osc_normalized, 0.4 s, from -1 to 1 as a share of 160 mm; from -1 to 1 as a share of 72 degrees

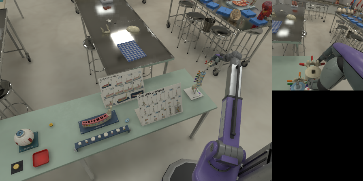R 417 -687 399, 39 25 -89, 53 -85 0, 25, tips 15 14 122, 15 74 123, 7 33 70, -8 29 63, -17 31 57. Base. Camera 297 662 1390, 35 -54 -76, -82 -58 3

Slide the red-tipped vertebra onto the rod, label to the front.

[0.084, 0.184, -0.065, -0.001, 0.000, 0.011, 0.80, 0.006, 0.001, 0.006, 0.000, 0.000, 0.000, 0.000, 0.000, 0.000, 0.000, 0.000, 0.000, 0.000, 0.000, 0.000, 0.000, 0.000, 0.000]
